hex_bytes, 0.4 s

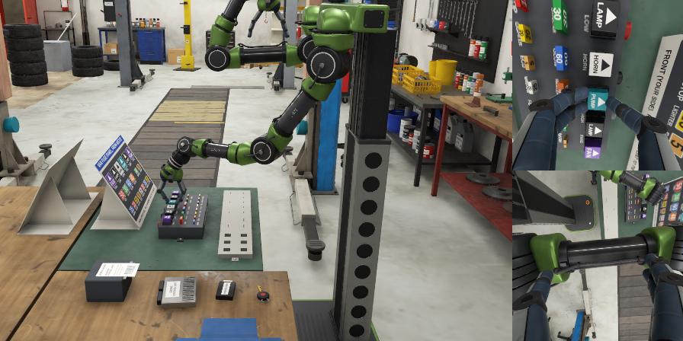R 50 147 2041, 0 100 0, -100 0 -2, 126, tips 0 -75 146, 12 74 147, -12 74 147. L -324 788 1840, 0 100 -5, -100 -1 -2, 22, tips 0 20 144, 12 -20 145, -12 -19 146. Base. Camera 1647, 1 33 94, 100 -2 0

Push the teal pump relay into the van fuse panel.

7FD8058018008008000008008008008008008008008008007FE80A7C2800800800F1380080080080080F7F7800800800800800800
